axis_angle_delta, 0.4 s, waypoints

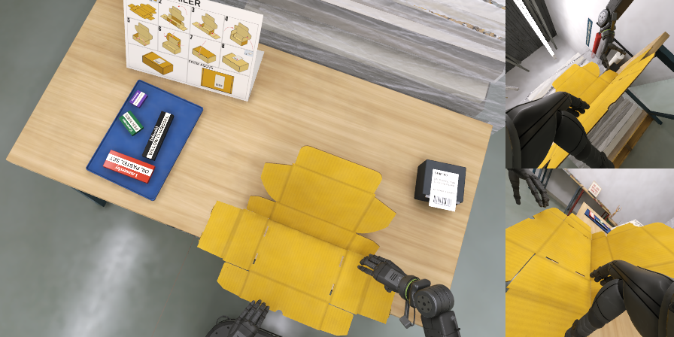R 495 -194 867, 2 7 -100, 33 94 7, 81, tips 13 -10 103, 18 89 104, 3 90 105, -11 90 102, -24 88 86. L 272 73 812, 57 -13 -81, -77 25 -58, 81, tips 13 10 103, 18 -89 104, 3 -89 105, -11 -90 102, -24 -88 86. Base. Camera 311 114 2165, 26 9 -96, 36 -93 1

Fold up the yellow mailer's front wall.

right position: -0.7 8.2 -1.8; rotation: -0.38 0.09 0.92 5.8; thumb: 0.0 0.1 0.1; index: 0.0 0.0 0.0; ring: 0.0 0.0 0.0; little: 0.0 0.0 0.0
left position: -2.7 0.7 -0.9; rotation: -0.31 -0.95 -0.09 6.0; gripper: 8.0; thumb: 0.1 0.0 0.0; index: 0.0 0.0 0.0
base: 0.0 0.0 0.0
